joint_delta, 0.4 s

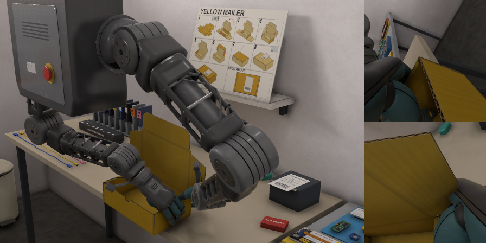R joints 5 61 -67 113 27 2 94, 275 -84 830, -20 90 -37, 94 8 -32, 80, tips -1 1 123, 21 96 126, 4 96 126, -13 96 122. L joints 1 21 -76 110 -16 -48 -13, 218 -105 787, 50 2 -87, -2 100 1, 3, tips 16 -40 123, 23 -58 125, 4 -58 125, -13 -59 122. Torso joints 439. Base. Camera -526 -1048 1440, 62 73 -29, 76 -65 -1

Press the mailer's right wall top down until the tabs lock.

R689642313505473616631504t500496499i500500500m500500500r500501500 L589510500481630524438497t502473487i496520491m500511495r501505498 B500500500
